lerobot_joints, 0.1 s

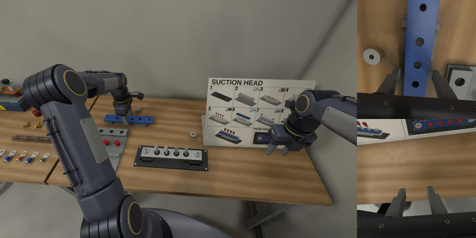R joints -20 19 -10 99 -18 67 1, 439 -183 141, 0 0 -100, 29 -96 0, 40. L joints 29 33 2 80 -22 58 -91, 479 466 18, 0 0 -100, -96 -29 0, 60. Torso joints 446. Base. Camera 47 29 632, 63 24 -74, 36 -93 0
{"right_j1.pos": -20.4, "right_j2.pos": 18.8, "right_j3.pos": -9.9, "right_j4.pos": 98.9, "right_j5.pos": -17.9, "right_j6.pos": 67.1, "right_j7.pos": 1.5, "right_grip.pos": 36, "left_j1.pos": 29.3, "left_j2.pos": 33.3, "left_j3.pos": 1.8, "left_j4.pos": 80.2, "left_j5.pos": -22.1, "left_j6.pos": 58.5, "left_j7.pos": -90.9, "left_grip.pos": 55, "t1.pos": 445.5, "forward.pos": 0.0, "left.pos": 0.0, "turn_left.pos": 0.0}

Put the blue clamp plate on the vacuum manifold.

{"right_j1.pos": -20.4, "right_j2.pos": 18.8, "right_j3.pos": -9.9, "right_j4.pos": 98.9, "right_j5.pos": -17.9, "right_j6.pos": 67.1, "right_j7.pos": 1.5, "right_grip.pos": 36, "left_j1.pos": 29.3, "left_j2.pos": 33.4, "left_j3.pos": 1.8, "left_j4.pos": 80.1, "left_j5.pos": -22.1, "left_j6.pos": 58.6, "left_j7.pos": -91.0, "left_grip.pos": 18, "t1.pos": 445.5, "forward.pos": 0.0, "left.pos": 0.0, "turn_left.pos": 0.0}
